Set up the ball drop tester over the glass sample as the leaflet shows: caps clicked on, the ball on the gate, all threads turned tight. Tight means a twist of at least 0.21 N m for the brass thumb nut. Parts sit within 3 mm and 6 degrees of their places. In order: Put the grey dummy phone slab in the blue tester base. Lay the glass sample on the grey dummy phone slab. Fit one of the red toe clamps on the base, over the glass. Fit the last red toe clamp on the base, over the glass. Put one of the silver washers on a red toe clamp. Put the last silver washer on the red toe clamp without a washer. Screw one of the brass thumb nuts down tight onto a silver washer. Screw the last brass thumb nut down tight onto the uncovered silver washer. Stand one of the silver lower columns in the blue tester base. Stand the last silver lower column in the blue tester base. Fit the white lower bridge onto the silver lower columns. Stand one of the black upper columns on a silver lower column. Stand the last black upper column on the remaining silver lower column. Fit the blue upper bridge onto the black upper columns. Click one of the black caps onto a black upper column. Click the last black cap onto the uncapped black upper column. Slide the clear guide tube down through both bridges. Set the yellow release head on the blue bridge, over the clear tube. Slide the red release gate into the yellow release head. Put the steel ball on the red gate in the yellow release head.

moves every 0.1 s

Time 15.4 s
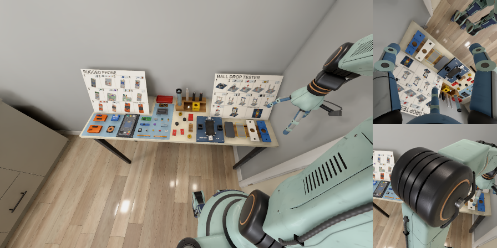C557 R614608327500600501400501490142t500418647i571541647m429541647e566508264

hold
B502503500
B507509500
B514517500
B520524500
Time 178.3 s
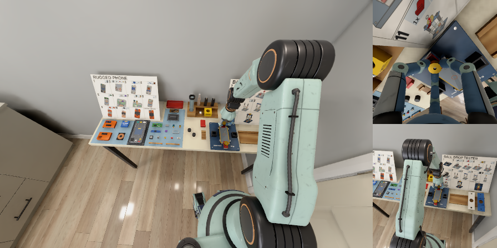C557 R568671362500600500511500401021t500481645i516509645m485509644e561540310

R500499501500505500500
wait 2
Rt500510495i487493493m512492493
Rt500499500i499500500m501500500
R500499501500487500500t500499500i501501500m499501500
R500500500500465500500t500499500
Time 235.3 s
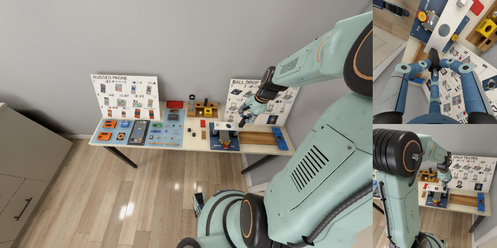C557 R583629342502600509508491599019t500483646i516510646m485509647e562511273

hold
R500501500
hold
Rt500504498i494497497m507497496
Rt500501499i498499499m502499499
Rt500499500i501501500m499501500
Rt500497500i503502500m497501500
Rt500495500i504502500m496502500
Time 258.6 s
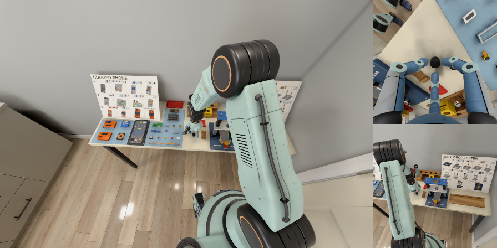C557 R517677346501600500472500596032t500476647i521512646m479512647e533539306

R500513501
R500507500
hold
hold
Rt500505500i497498501m504497500
R500501500
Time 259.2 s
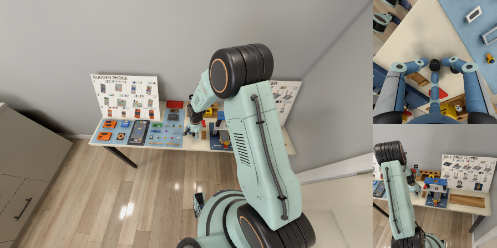C557 R517680346500600501472500596031t500477647i521512646m480512647e532541308

Rt500505500i496498500m505497500
R500500500t500505500i495497500m505497500
Rt500505500i495497500m505497500
Rt500501500i495497500m501500500
Rt500506497i492495495m509495495
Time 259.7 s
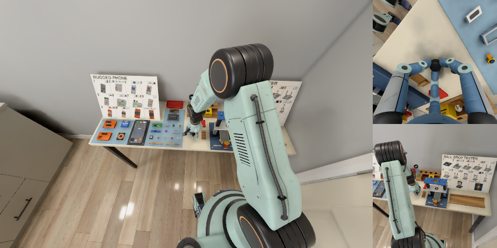C557 R517680346500600501472500596020t500483647i517510648m484509648e532541308

Rt500513493i484490490m517490489
R500500500t500514493i484491490m518490490
R500498500t500513494m516491491
R500496500
R500494500
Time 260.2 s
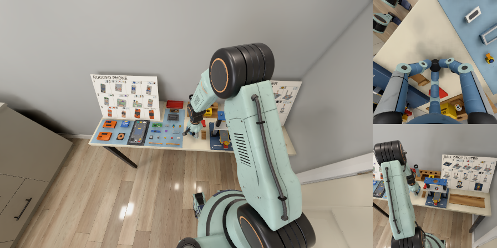C557 R517679346500600501472500596017t500484646i515509646m486508646e532540307

R500489500m516490491
R500477500
R501464500
R504451500
R508444499t500513493i484491490m517490490
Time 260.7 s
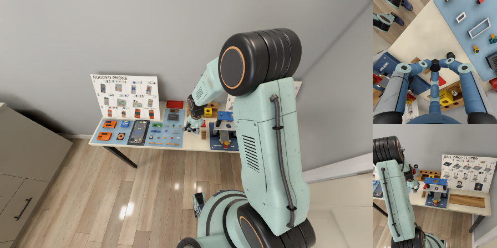C557 R518666346500600501472499596017t500484646i515509646m486508646e536530299

R513440499t500515492i481490488m519489488
R517441499t500517491i480489487m521487487
R522443499t500517491i479488487m522487486
R528445499
R535449499499500500500
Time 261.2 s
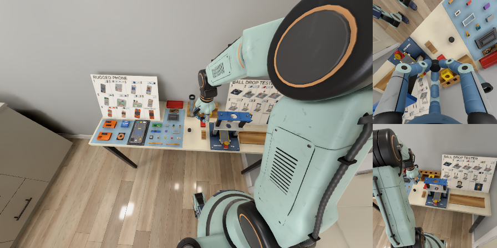C557 R529632345500600501472499596017t500484646i515509646m486508646e546514279

R542454499
R549463499
R554472498
R559482498
R561492498
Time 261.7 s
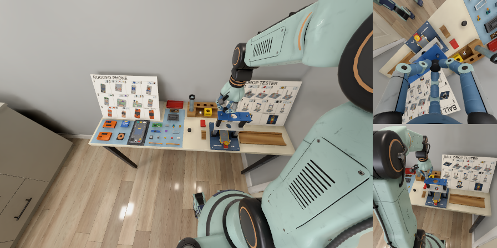C557 R556613344499600501472499596017t500484646i515509646m486508646e555509268

R560502498
R556509498
R544513498
R530513499
R515509499
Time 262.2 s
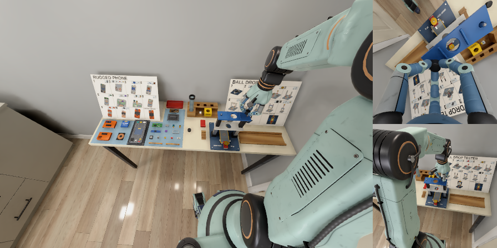C557 R580616342500600500472499596017t500484646i515509646m486508646e560510271

hold
hold
R500500500
Rt500520489i477486484m525485483
R501504500t500521487i475485482m527484480
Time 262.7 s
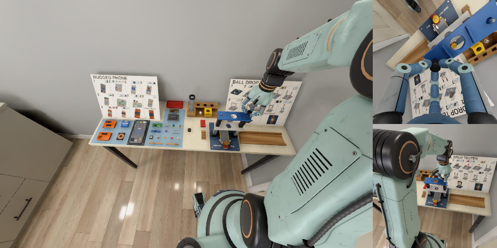C557 R583618342500600500472500596017t500484646i515509646m486508646e561510271

R501507499501500500500t500522487i474484482
R500508499
R500508499
R500509500m527483480
R500509500
